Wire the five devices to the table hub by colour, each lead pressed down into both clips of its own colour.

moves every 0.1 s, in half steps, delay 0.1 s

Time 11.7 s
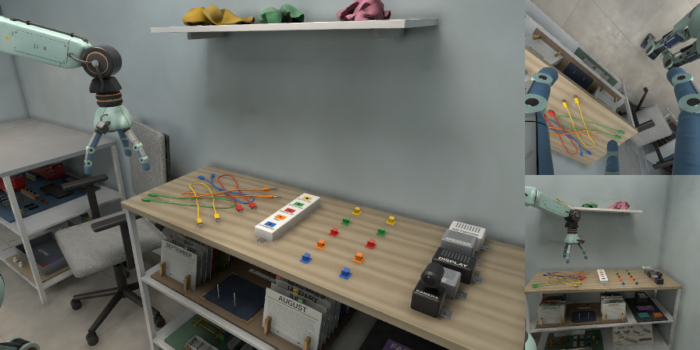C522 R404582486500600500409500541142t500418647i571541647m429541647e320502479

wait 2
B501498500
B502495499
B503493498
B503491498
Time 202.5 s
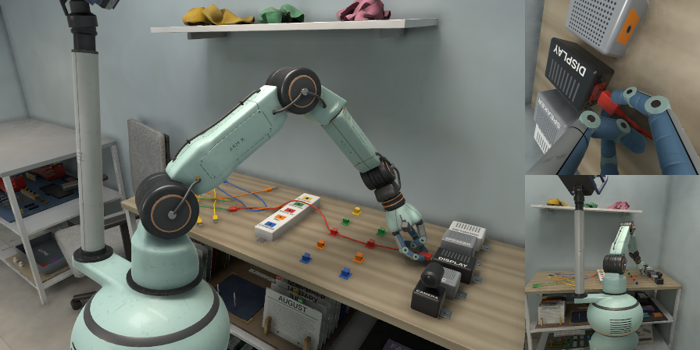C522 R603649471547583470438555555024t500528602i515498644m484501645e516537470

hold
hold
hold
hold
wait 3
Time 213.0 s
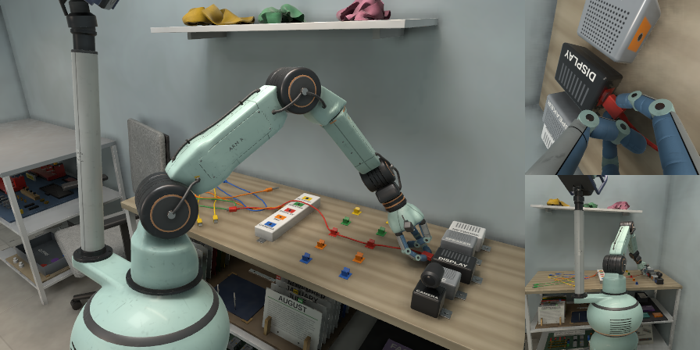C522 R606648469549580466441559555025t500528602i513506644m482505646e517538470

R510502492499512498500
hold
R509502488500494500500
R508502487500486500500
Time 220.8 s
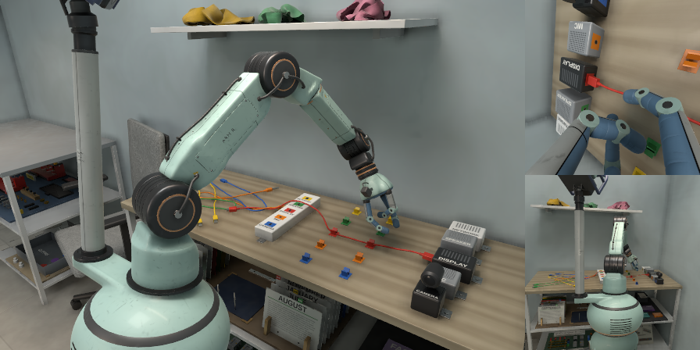C522 R583633485536580452461560570036t500528602i521512647m479512647e505529477

R388494586499568504500
R393496582499568504500
R395498580499568504500
R398500576499568504500
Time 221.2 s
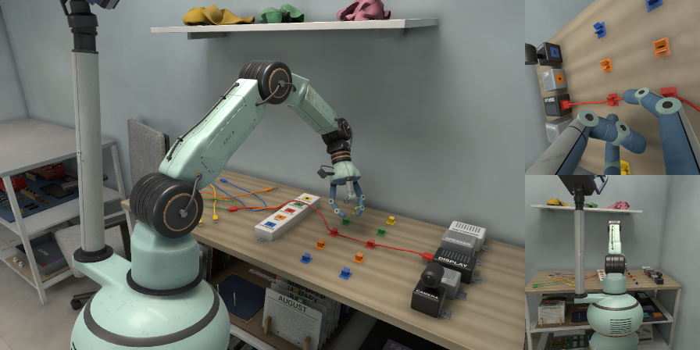C522 R558631503506580441498560580036t500528602i521512647m479512647e501535488

R399500574498568505500
R397500575499570504500
R398502576499570504500
R398502576499570504500
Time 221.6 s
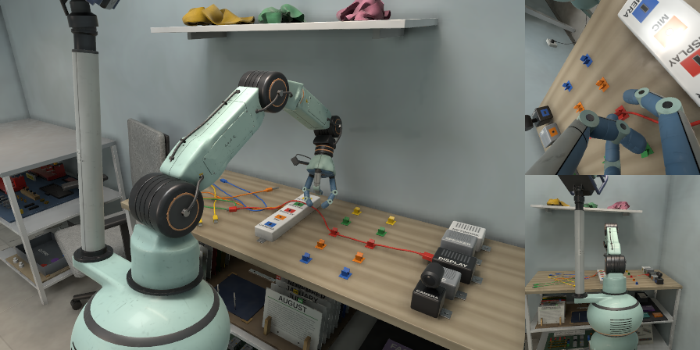C522 R534631519475580445536561571036t500528602i521512647m479512647e500541495

R395502575499568504500
R392498578499570504500
R393492580501568504500
R398484583501564504500
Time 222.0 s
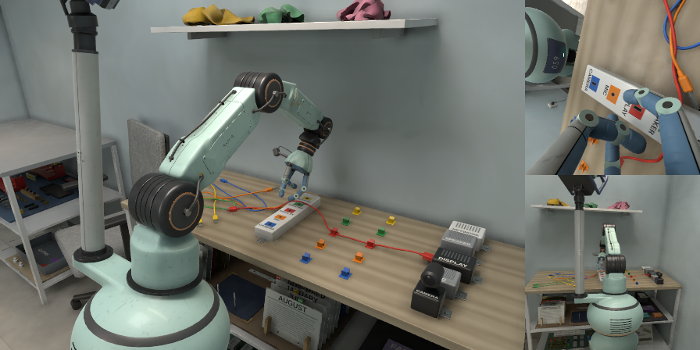C522 R510630537449578463564562544036t500528602i521512647m479512647e496542499

R405480580499558504500
R418492569501548504500
R429512557501538502500
R447540536501528502500
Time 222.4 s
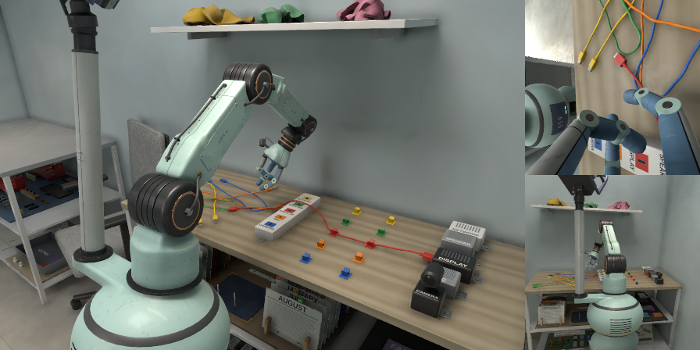C522 R490628553438577485575564517036t500528602i521512647m479512647e490537499

R464562517501520502500
R476566504
R485556499
R491534499
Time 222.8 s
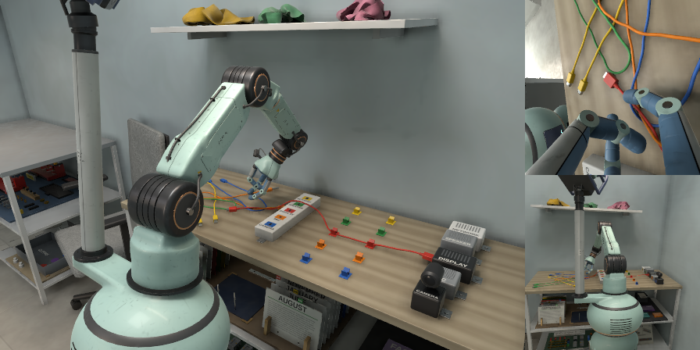C522 R483640557436576492576565508036t500528602i521512647m479512647e488539502

hold
hold
hold
R487508498499504498500
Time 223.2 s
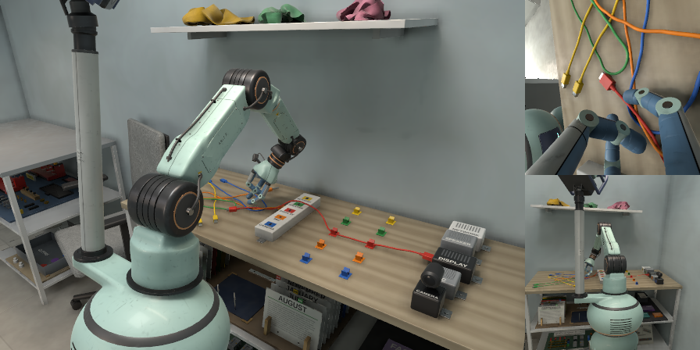C522 R482643556436576493576565508036t500528602i521512647m479512647e489541503

R473516495501506497500
R468518492501506497500
R472516493499504498500
R482510496
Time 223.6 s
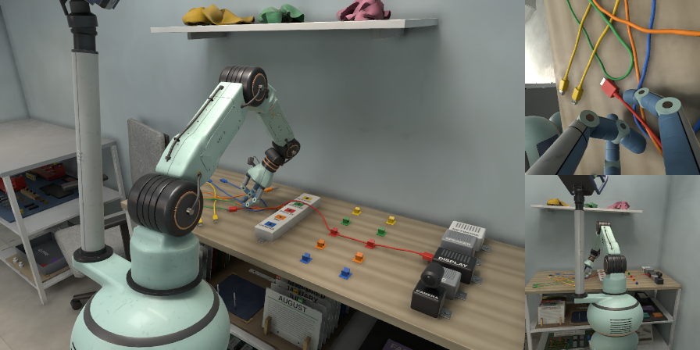C522 R477646555437577495577563506036t500528602i521512647m479512647e487539503

R496502499500502500500
R500500500
hold
R497500499
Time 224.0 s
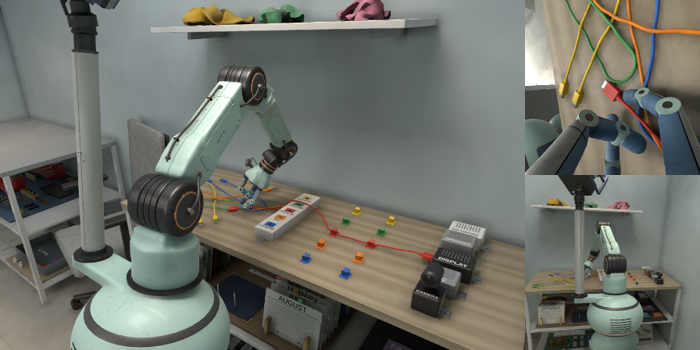C522 R475647555437577496577563505036t500528602i521512647m479512647e486538503

R484502502501498497500
R469506502501498496500
R471516502
R483522500
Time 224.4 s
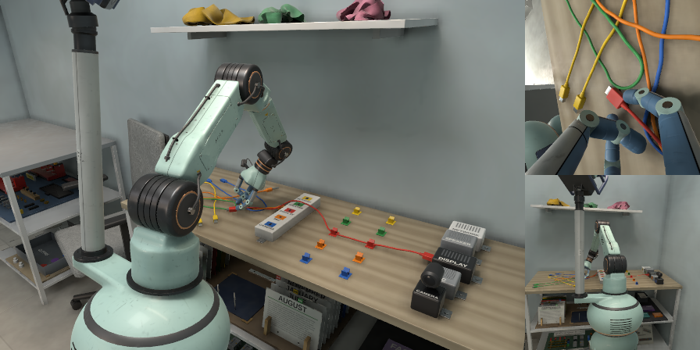C522 R471648555438579495579562506036t500528602i521512647m479512647e484537503

R494516500
hold
hold
hold
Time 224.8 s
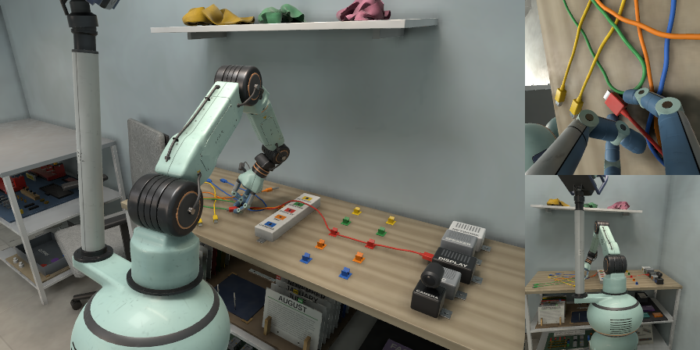C522 R469650555438579495578562505036t500528602i521512647m479512647e483539504

Ri491495500m508496500
Ri486492498m514492498
Ri485492497m515492497
Ri483492494m516492495
Ri481493493m519493493
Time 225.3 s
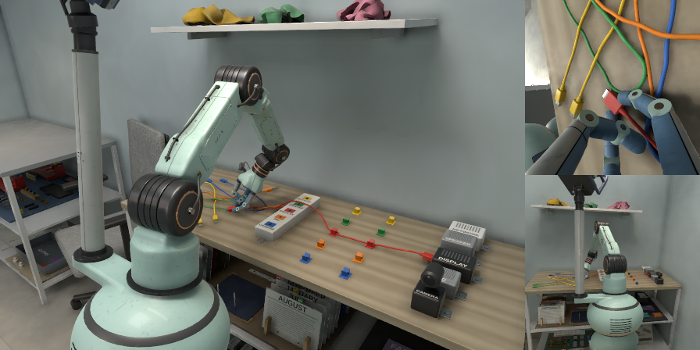C522 R469650555438579495578562505027t500528602i516506648m483507648e483539504

Ri482496493m519495493
Rm519497493
hold
hold
